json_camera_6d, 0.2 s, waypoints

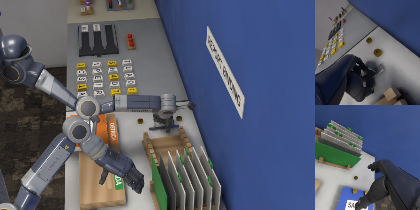R -111 235 1462, 0 81 58, 99 7 -10, 96, tips 15 -12 123, 21 106 124, 4 106 125, -13 107 122, -28 104 102. L 38 100 2057, 1 82 58, 15 57 -81, 7, tips 18 -31 107, 18 -62 108, 6 -44 65, -10 -41 58, -21 -40 53. Base. Camera 2135, 0 -81 -58
{"right": {"position": [-0.111, 0.235, 1.462], "rotation": [0.119, -0.577, 0.808, 0.993, 0.068, -0.098], "gripper": 0.096, "thumb": [0.015, -0.012, 0.123], "index": [0.021, 0.106, 0.124], "middle": [0.004, 0.106, 0.125], "ring": [-0.013, 0.107, 0.122], "little": [-0.028, 0.104, 0.102]}, "left": {"position": [0.038, 0.100, 2.057], "rotation": [0.989, -0.091, 0.119, 0.149, 0.569, -0.809], "gripper": 0.007, "thumb": [0.018, -0.031, 0.107], "index": [0.018, -0.062, 0.108], "middle": [0.006, -0.044, 0.065], "ring": [-0.010, -0.041, 0.058], "little": [-0.021, -0.040, 0.053]}, "base": [0.000, 0.000, 0.000]}

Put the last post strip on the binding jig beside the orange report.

{"right": {"position": [-0.111, 0.235, 1.462], "rotation": [0.119, -0.577, 0.808, 0.993, 0.067, -0.099], "gripper": 0.096, "thumb": [0.015, -0.012, 0.123], "index": [0.021, 0.106, 0.124], "middle": [0.004, 0.106, 0.125], "ring": [-0.013, 0.107, 0.122], "little": [-0.028, 0.104, 0.102]}, "left": {"position": [0.038, 0.092, 2.052], "rotation": [0.989, -0.091, 0.118, 0.149, 0.569, -0.809], "gripper": 0.000, "thumb": [0.018, -0.036, 0.104], "index": [0.019, -0.056, 0.105], "middle": [0.006, -0.045, 0.063], "ring": [-0.010, -0.041, 0.057], "little": [-0.021, -0.041, 0.051]}, "base": [0.000, 0.000, 0.000]}
